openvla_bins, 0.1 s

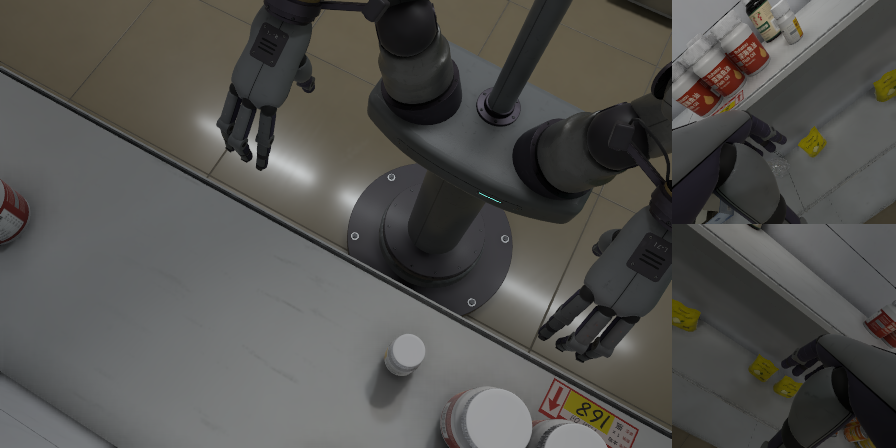R -71 -135 764, -1 34 94, -54 79 -29, 106, tips 16 -12 136, 28 115 137, 5 116 138, -18 116 134. L 287 80 691, -1 34 94, 54 -79 29, 106, tips 17 12 136, 28 -115 137, 6 -116 138, -18 -116 134. Camera 1860, 1 -34 -94

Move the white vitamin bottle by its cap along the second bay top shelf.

128 128 128 128 128 128 255 128 128 128 128 128 128 128 126 128 128 128 128 128 128 128 128 128 128 255 128 128 128 128 128 128 128 128 128 128 128 128
